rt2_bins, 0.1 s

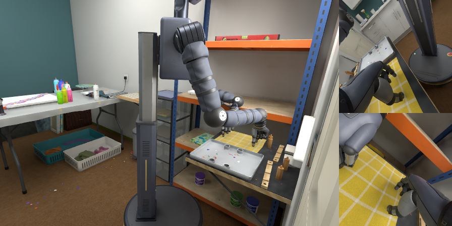R 517 -53 19, 0 0 -100, 67 75 0, 32, tips 15 15 125, 15 80 126, 6 44 75, -10 40 66, -22 39 60. L 381 67 22, -1 -1 -100, 67 75 -1, 32, tips 15 -15 124, 15 -79 125, 6 -44 74, -10 -40 66, -21 -39 60. Base. Camera -49 -1012 482, 6 95 -29, 100 -5 4

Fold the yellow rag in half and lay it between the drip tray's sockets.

0 128 128 127 128 128 128 170 128 128 128 128 128 128 128 128 128 128 128 128 128 128 128 128 128 127 128 128 128 169 128 128 128 128 128 128 128 128 128 128 128 128 128 128 128 128 128 128
